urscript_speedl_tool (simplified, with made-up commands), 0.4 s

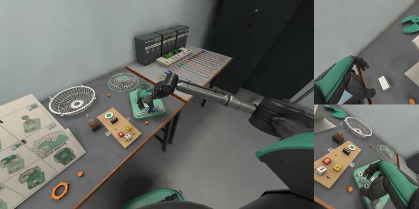R -46 438 381, -5 100 -7, -78 0 63, 30, tips 15 25 124, 24 70 126, 7 70 126, -10 41 66, -21 39 59. L -803 365 -70, 0 100 0, 66 0 -75, 62, tips 15 -8 124, 24 -86 126, 6 -85 125, -10 -40 66, -21 -40 59. Base. Camera 529, 2 72 69, 100 -3 0

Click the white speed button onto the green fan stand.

right: speedl(in_tool([0.063, 0.000, 0.000, 0.06, 0.12, -0.69]), a=5)
right: rq_move(175)
right: set_thumb([0.000, 0.000, 0.000])
right: set_index([0.000, 0.000, 0.000])
right: set_middle([0.000, 0.000, 0.000])
right: set_ring([0.000, 0.000, 0.000])
right: set_little([0.000, 0.000, 0.000])
left: speedl(in_tool([0.000, 0.000, 0.000, 0.00, 0.00, 0.00]), a=5)
left: rq_move(89)
left: set_thumb([0.000, 0.000, 0.000])
left: set_index([0.000, 0.000, 0.000])
left: set_middle([0.000, 0.000, 0.000])
left: set_ring([0.000, 0.000, 0.000])
left: set_little([0.000, 0.000, 0.000])
set_base([0.000, 0.000, 0.000])
